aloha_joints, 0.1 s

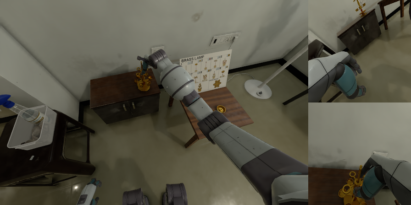R joints 71 13 -32 81 19 -61 47, 916 -9 606, 9 38 -92, 99 -15 4, 22, tips 22 28 153, 22 88 155, 9 54 92. L joints -22 15 9 116 21 -23 -4, 200 339 336, -1 0 -100, -100 0 1, 45, tips 21 -25 153, 30 -91 154, 6 -91 154. Torso joints 280. Base. Head -7 58. Camera 246 -8 1214, 52 -6 -85, -12 -99 0
[-0.386, 0.253, 0.161, 2.027, 0.367, -0.397, -0.075, 0.38, 0.021, -0.025, 0.153, 0.030, -0.091, 0.154, 0.006, -0.091, 0.154, 1.238, 0.220, -0.566, 1.409, 0.324, -1.063, 0.825, 0.19, 0.022, 0.028, 0.153, 0.022, 0.088, 0.155, 0.009, 0.054, 0.092, 0.280, 0.000, 0.000, 0.000, -0.122, 1.014]

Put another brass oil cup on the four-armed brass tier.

[-0.387, 0.252, 0.161, 2.027, 0.366, -0.397, -0.075, 0.38, 0.021, -0.025, 0.153, 0.030, -0.091, 0.154, 0.006, -0.091, 0.154, 1.238, 0.252, -0.546, 1.460, 0.354, -1.101, 0.813, 0.19, 0.022, 0.028, 0.153, 0.022, 0.088, 0.155, 0.009, 0.054, 0.092, 0.280, 0.000, 0.000, 0.000, -0.119, 1.014]
